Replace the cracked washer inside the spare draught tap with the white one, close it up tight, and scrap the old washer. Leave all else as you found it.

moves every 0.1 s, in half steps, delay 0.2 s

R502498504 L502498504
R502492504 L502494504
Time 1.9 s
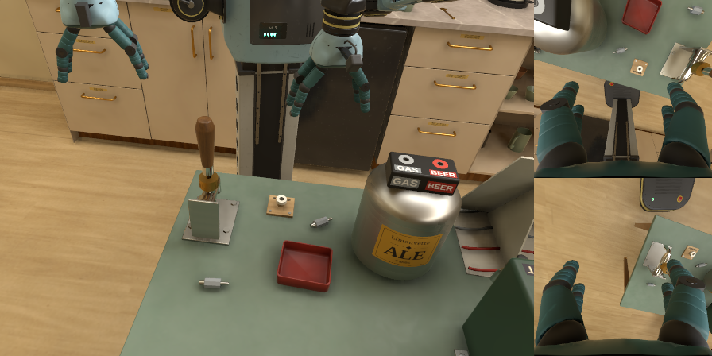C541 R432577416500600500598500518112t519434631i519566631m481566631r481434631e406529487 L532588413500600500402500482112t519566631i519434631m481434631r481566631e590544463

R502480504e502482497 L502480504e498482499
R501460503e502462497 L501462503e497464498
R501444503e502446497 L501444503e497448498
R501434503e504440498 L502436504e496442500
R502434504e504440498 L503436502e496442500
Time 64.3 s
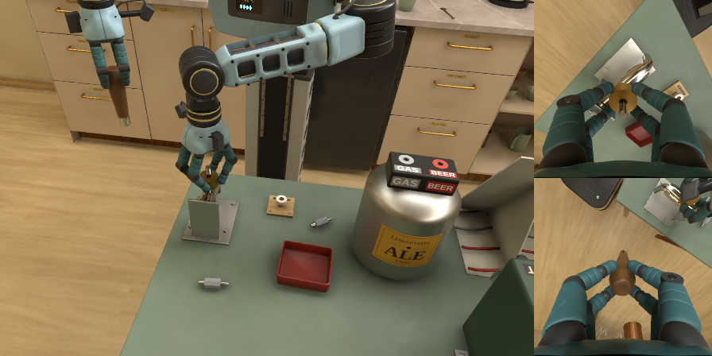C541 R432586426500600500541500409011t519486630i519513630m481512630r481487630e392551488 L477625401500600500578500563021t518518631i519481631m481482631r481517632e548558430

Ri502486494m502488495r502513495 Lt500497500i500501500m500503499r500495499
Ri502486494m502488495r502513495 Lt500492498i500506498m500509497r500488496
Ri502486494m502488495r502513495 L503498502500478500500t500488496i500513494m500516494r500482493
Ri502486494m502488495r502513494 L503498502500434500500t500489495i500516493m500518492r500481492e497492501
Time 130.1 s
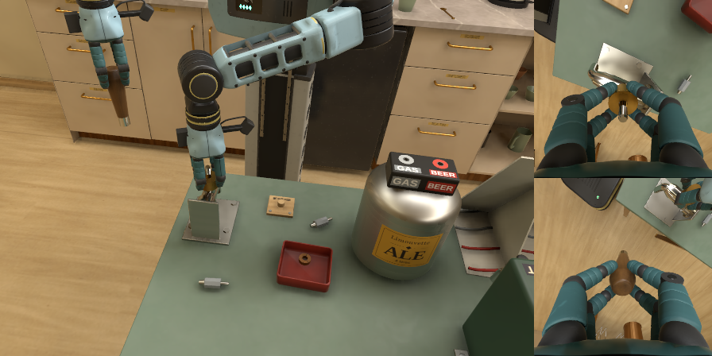C541 R432586426500600500541500409011t519486630i519513630m481512630r481487630e392551488 L477627401500600500519500402011t521512630i519485631m481489630r481512629e546554430

Ri504486494m504488495r505513494 L504496500499642502500
Ri504486494m504488495r505513495 L504496500499642502500
Ri504486494m504488495r504513495 L503496499499642502500
Ri504486494m504488495r504513495 L503496499499642502500
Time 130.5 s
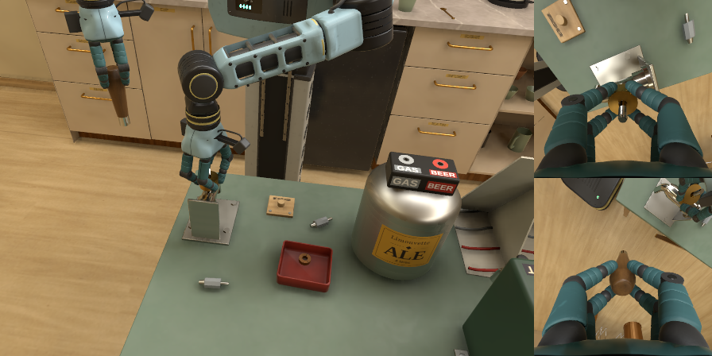C541 R432586426500600500541500409011t519486630i519513630m481512630r481487630e392551488 L477627401500600500443501418009t521510629i519485631m481489630r481511629e546555430

Ri504486494m504488495r505513494 L503496499499642502500
Ri504486494m504488495r505513494 L503496499499642502500
Ri504486494m504488495r505513494 L503496499500642500500
Ri504486494m504488495r505513494 L501494498500642500500
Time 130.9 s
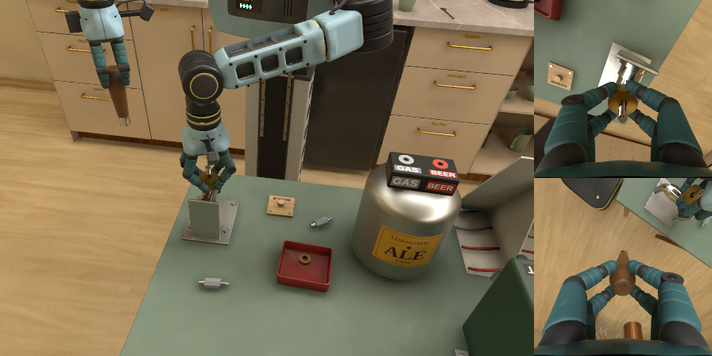C541 R432586426500600500541500409011t519486630i519513630m481512630r481487630e392551488 L477627402500600500402500482009t521510629i519485630m481489630r481511629e547556430

Ri504486494m504488495r504513494 L501494498499642502500
Ri504486494m504488495r504513495 L501494498501642503500
Ri504486494m504488495r504513495 L501494498502642501500
Ri504486494m504488495r504513495 L500494500500636500500
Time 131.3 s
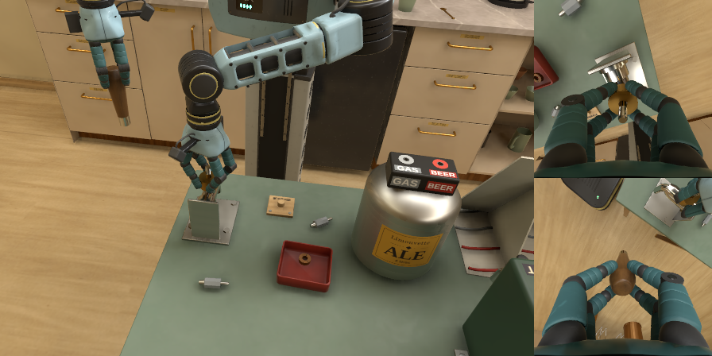C541 R432586426500600500541500409011t519486630i519513630m481512630r481487630e392551488 L477627401501600500418501558009t521510629i519485630m481489629r481512629e547557430

Rt499509496i504486494m504488495r505513494 L500494500500624500500
Ri504486494m504488495r505513494 L500494500500610500500
Ri504486494m504488495r504513494 L500494500502594501500
Ri504486494m504488495r504513495 L499494502502580501500t496474484m500537471
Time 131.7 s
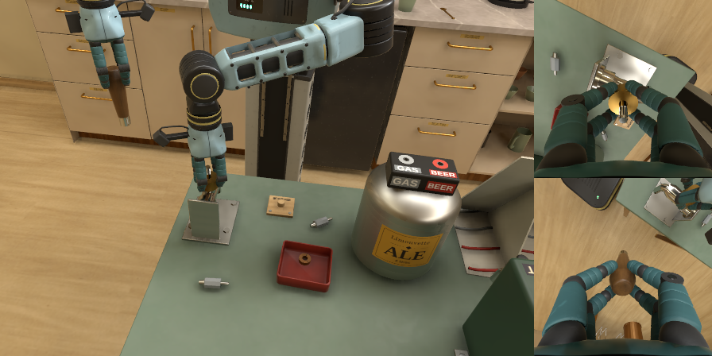C541 R432586426500600500541500409011t519486630i519513630m481512630r481487630e392551488 L477627401501600500480500598009t522510629i519485630m481490629r481512629e547558430

Rt499508497i504486494m504488495r504512495 L499496502500568500500
Ri504486494m504488495r504512495 L498496503500554500500
Ri504486494m504488495r504513495
Ri504486494m504488495r504513495
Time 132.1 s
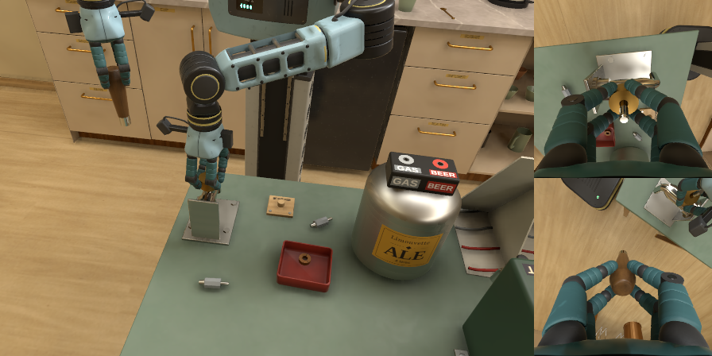C541 R432586425500600500541500409011t519486630i519513630m481512630r481487630e392551488 L477627401500600500526500596008t523509629i519485630m481492629r481512629e547558430

Ri504486494m504488495r504513495 Lt493476484m501532473r501463471
Ri504486494m504488495r504513495
Ri504486494m504488495r504513495
Ri504486494m504488495r504513495 Lt494479487i501536476m501527480r501469479
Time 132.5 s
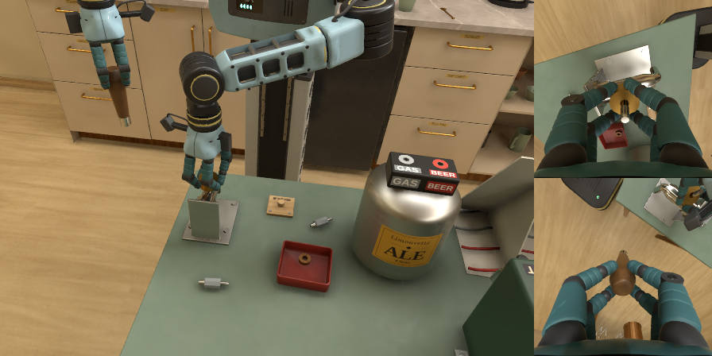C541 R432586425500600500541500409011t518486630i519513630m481512630r481487630e392551488 L478627401501600500539500592007t524508628i519485630m481494628r481510629e547558430

Ri504486494m504488495r504513494 Lt498492497i500516494m500511494r500487494
Ri504486494m504488495r504513494 Lt500501500i500499500m500499500r500501500
Ri504486494m504488495r504513494 Lt499503500i500497500m500497500r500503500
Ri504486494m504488495r504513495 Lt499505500i500496500m500495500r500504500
Ri504486494m504488495r504512495 Lt496518501i500486500m500480501r500516501
Ri504486494m504488495r504513495 Lt494523502i500484500m500475501r500520501
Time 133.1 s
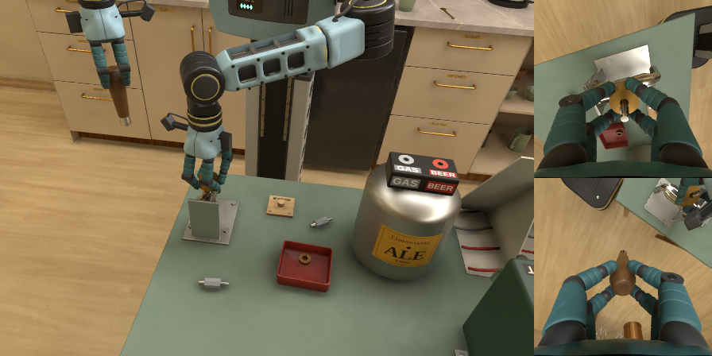C541 R432586425500600500541500409011t518486630i519513630m481512630r481488630e392551488 L478627401500600500540500592012t525510628i519482631m481492629r481513629e547558430

Ri504486494m504488495r504513495 Lt494523501i500490500m500474501r500522501
Ri504486494m504488495r504513495 Lt496507501i500499500m500490501r500509501
Ri504486494m504488495r504513494 Lt498499501m500499501r500500501
Ri504486494m504488495r504513494 L504500500t500495501m500504501
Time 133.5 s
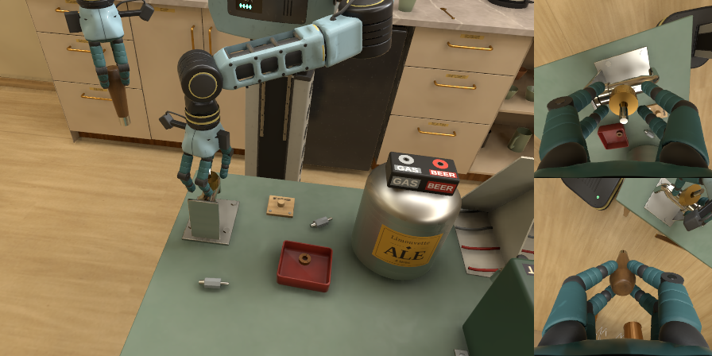C541 R432586426500600500541500409011t518486630i519513630m481512630r481487630e392551488 L477627401501600500541500591048t520533630i519468631m481469630r481532630e547558430

Ri504486494m504488495r504513494
Ri504486494m504488495r504513495 L503496502r500498500
Ri504486494m504488495r504513495 L502478504
Ri504486494m504488495r504513495 L503458502
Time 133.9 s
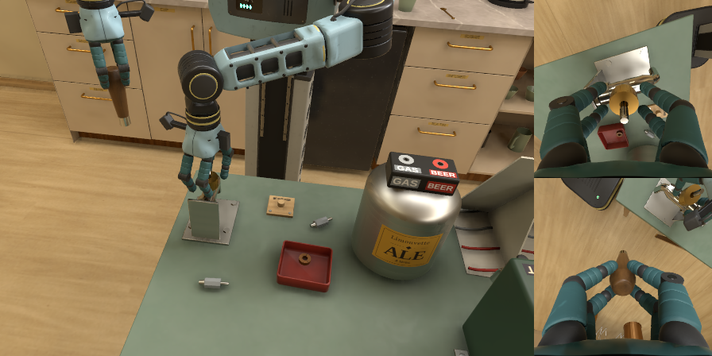C541 R432586426500600500541500409011t518486630i519513630m481512630r481488630e392551488 L477627401501600500540500591042t519529631i519471631m481471631r481530631e547558430

Ri504486494m504488495r504513494 L503438502
Ri504486494m504488495r504513494 L503428502
Ri504486494m504488495r504513494 L506422501
R504498500i504486494m504488495r504513495 L512422503
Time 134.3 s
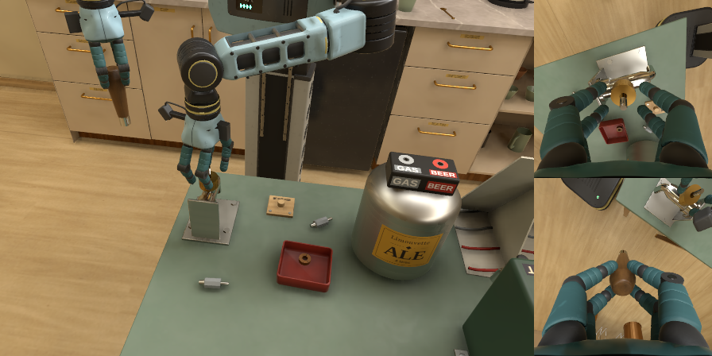C541 R432586426500600500541500409011t518486630i519513630m481512630r481488630e392551488 L477620401500600500540500591042t519529631i519471631m481471631r481529631e548556430

R519498493i504486494m504488495r504513495 L538428502
R538498483i504486494m504488495r504513495 L569440502
R565498470i504486494m504488495r504513494 L603456500e596470493
R588500455500498500500i504486494m504488495r504513494 L627468500
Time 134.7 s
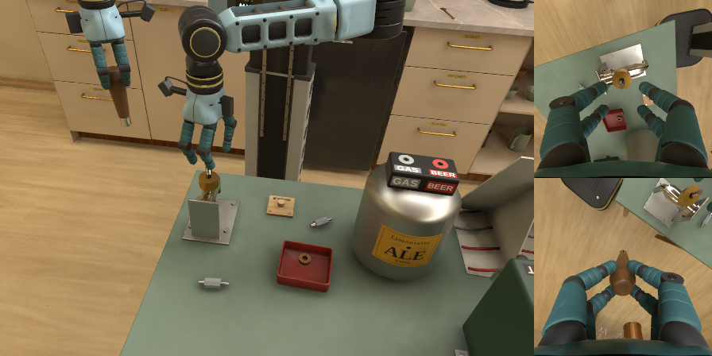C541 R433586425501600500541500409011t518486630i519513630m481512630r481487630e392551488 L480608401500600500540500591041t519529631i519471631m481471631r481529631e550550429

R602500447i504486494m504488495r504513494 L638478500
R611500444i504486494m504488495r504513495 L643482503
R614500443497498501500i504486494m504488495r504513495 L643482503
R615500441497498501500i504486494m504488495r504513495 L643482503
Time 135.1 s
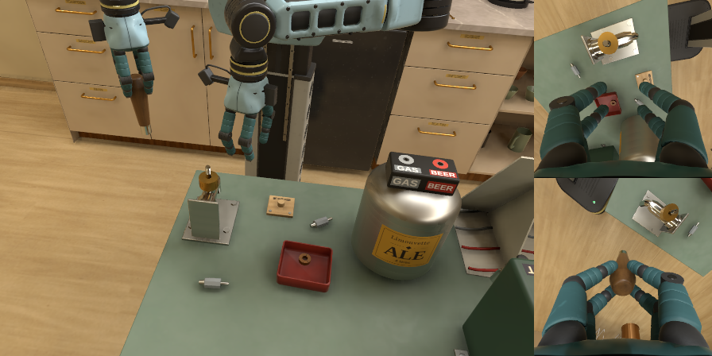C541 R446586418501600501541500409011t518486630i519513630m481512630r481488630e400550478 L499603401500600499540501591041t519529631i519471631m481471631r481529631e568546429

R612500442i504486494m504488495r504513494 L634484502
R606500445498498499500i504486494m504488495r504513494 L623486502
R591506455i504486494m504488495r504513494 L601488503
R571512464497498501500i504486494m504488495r504513494 L578492503501500498500
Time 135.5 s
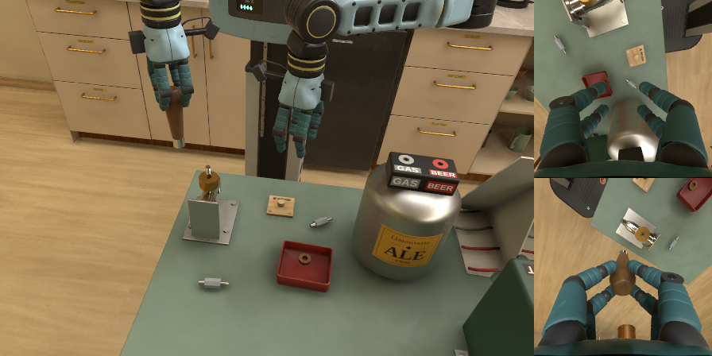C541 R464587408500600501542501409011t518486630i519513630m481512630r481488630e415549467 L521600401499600499540501591041t519529631i519471631m481471631r481529631e589546433

R547520477i504486494m504488495r504513495 L549494504
R526526488i504486494m504487495r504513495
R512522496i504486494m504487495r504513495
Ri504486494m504487495r504513494
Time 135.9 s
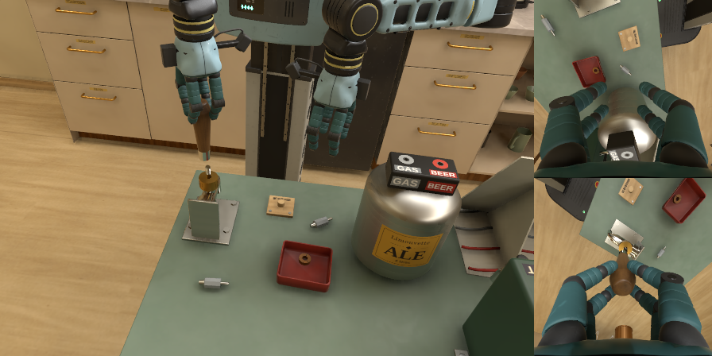C541 R476589402500600501543501410011t518486630i519513630m481512630r481488630e428548461 L533599401500600500541500591041t519529631i519471631m481471631r481529631e600547439

R499504502i504486494m504488494r504513494
Ri504486494m504488494r504513494
Ri504486494m504487494r504513494
Ri504486494m504488495r504513494
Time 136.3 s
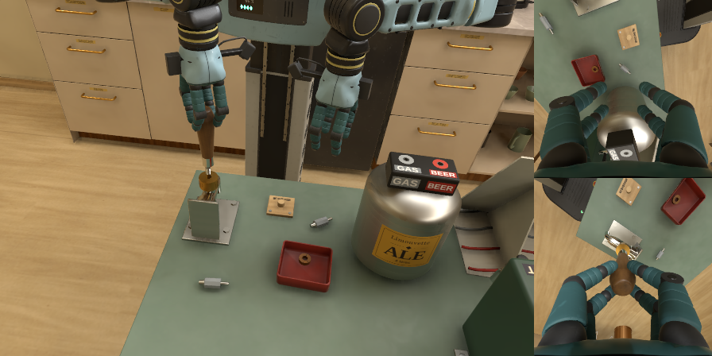C541 R477591401500600500543500410011t518486630i519513630m481512630r481488630e429550460 L534599401500600500540500591041t519529631i519471631m481471631r481529631e600547439

Ri504486494m504488495r504513494
Ri504486494m504488495r504513494
R495498504i504486494m504487495r504513495 L496500502
Ri504486494m504487495r504513495
R495498504i504486494m504487494r504513494 L496498502
Ri504486494m504487494r504513494 L496498502
Ri504486494m504487494r504513494
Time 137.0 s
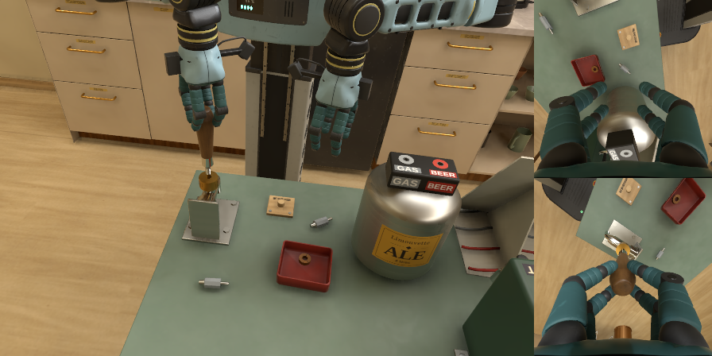C541 R477591401500600500543500410011t518486630i519513630m481512630r481487630e429550460 L534599401500600500541500591041t519529631i519471631m481471631r481529631e600547439

Ri504486494m504488494r504513494
Ri504486494m504488494r504513494
Ri504486494m504488494r504513494
R499502502i504486494m504487495r504513495
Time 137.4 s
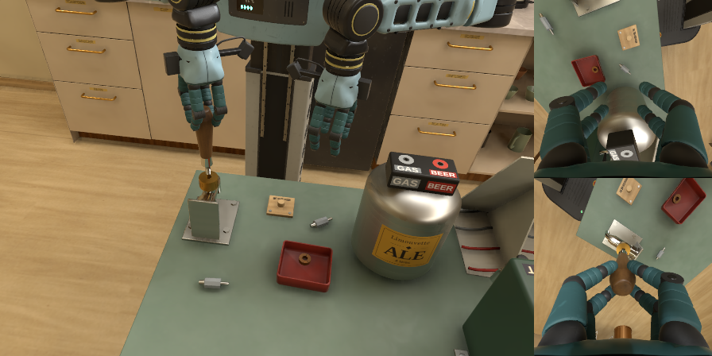C541 R476591401500600500543500410011t518486630i519513630m481512630r481488630e429550460 L533599401500600500541500591041t519529631i519471631m481471631r481529631e600547439

R501504503500502500500i504486494m504487495r504513495
R501508503501508498500i504486494m504487495r504513495
R501510503500518500500i504486494m504487494r504513494
R498512503500530500500i504486494m504487494r504513494
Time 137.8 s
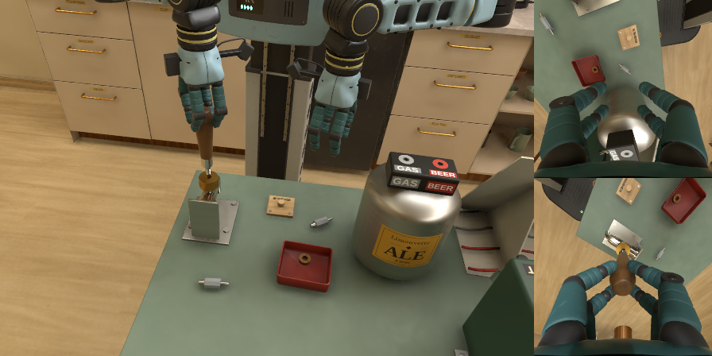C541 R477592401500600500543500410011t518486630i519513630m481512630r481487630e429550460 L533599401500600500541500591041t519529631i519471631m481471631r481529631e600547439

R498512503498540499500i504486494m504487494r504513494
R498510503498546499500i504486494m504487494r504513494
R500510504500548500500i504486494m504487494r504513494
R500508504500548500500i504486494m504487494r504513494
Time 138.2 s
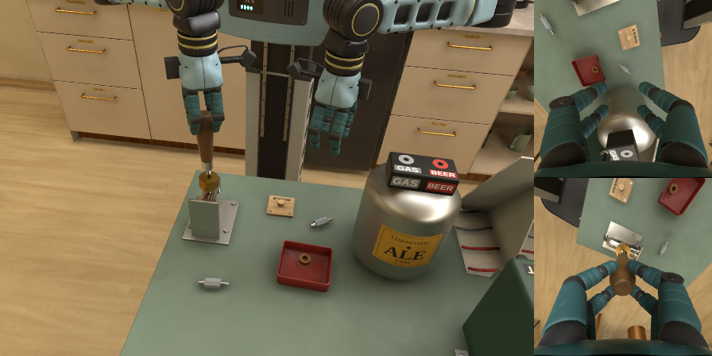C541 R477594401500600500527500404011t518486630i519513630m481512630r481488630e429551460 L533599401500600500541500591041t519529631i519471631m481471631r481529631e600547439

R500508504500546500500i504486494m504487494r504513494
R498504503500532500500i504486494m504487495r504513495
Ri504486494m504488495r504512495
Ri504486494m504487495r504512495
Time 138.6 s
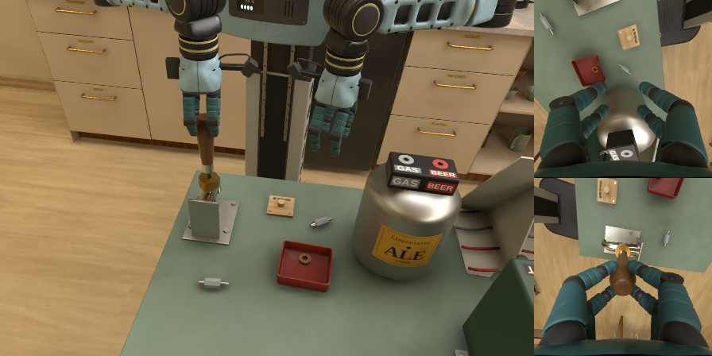C541 R477595401500600500501500400011t518486630i519513630m481512630r481488630e428552460 L534599401500600500540500591041t519529631i519471631m481471631r481529631e600547439

Ri504486494m504487495r504512495
Ri504486494m504487495r504512495
Ri504486494m504487495r504512495
R498504503500530500500i504486494m504487495r504512495
R498504503500574500500i504485494m504487494r504512495
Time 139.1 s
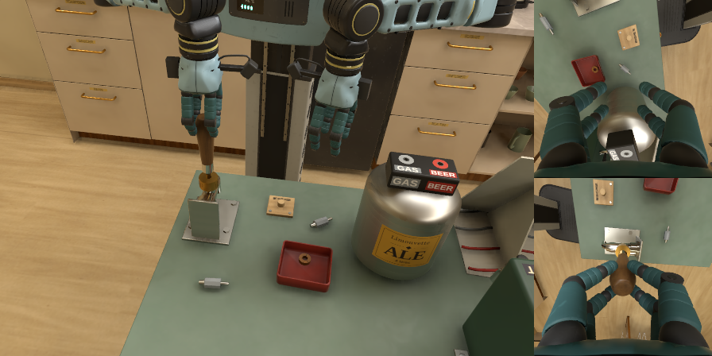C541 R477595401500600500496500400011t518486630i519513630m481512630r481488630e429552460 L534599401500600500540500591041t519529631i519471631m481471631r481529631e600547439

R498504503500614500500i504485494m504487494r504512495
R498504503501636498500i504486494m504487494r504512495
R498502503501646498500i504486494m504487495r504512495
R498502503500650500500i504486494m504488495r504512495
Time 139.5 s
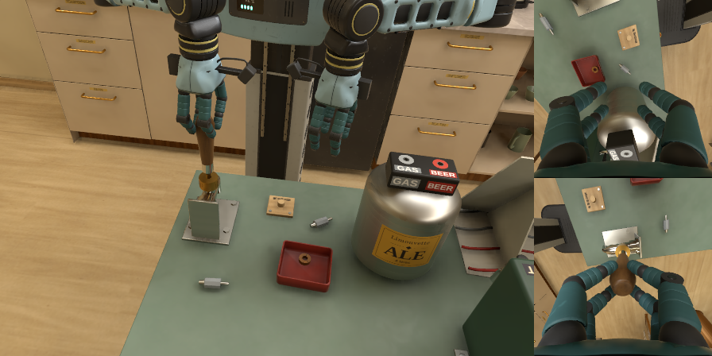C541 R477595401500600500466500406011t518486630i519513630m481512630r481488630e429552460 L534599401500600500541500591041t519529631i519471631m481471631r481529631e600547439

R498502503500652500500i504486494m504488495r504512495
R498502503500652500500i504486494m504487495r504512495
R498502503500650500500i504486494m504487495r504512495
R498502503500650500500i504486494m504487495r504512495
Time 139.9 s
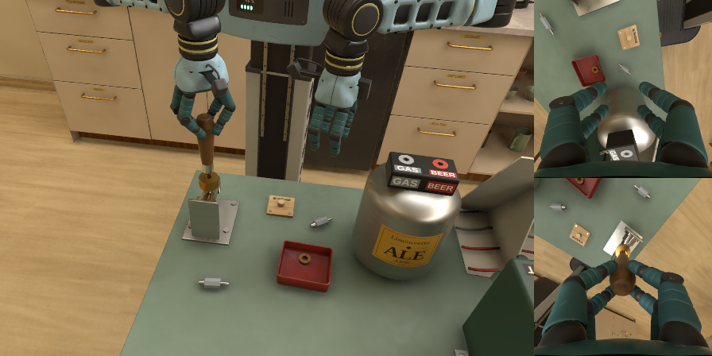C541 R477595401500600500408500461011t518486630i519513630m481512630r481488630e429552460 L533599401500600500541500591041t519529631i519471631m481471631r481529631e600547439

R498502503500650500500i504486494m504487494r504512495
R496502502500652500500i504486494m504487494r504512495
R496502502500652500500i504486494m504487494r504512495
R496502502500652500500i504486494m504488495r504512495
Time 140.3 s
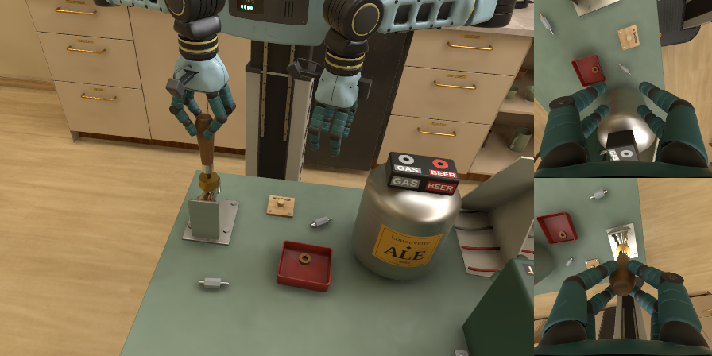C541 R477595402500600500409500542011t518486630i519513630m481512630r481488630e428552460 L534599401500600500540500591041t519529631i519471631m481471631r481529631e600547439

R496502502500650500500i504486494m504488495r504513495
R496502502500650500500i504486494m504488495r504512495
R496502502500650500500i504486494m504488495r504512495
R496502502500652500500i504486494m504488495r504513495
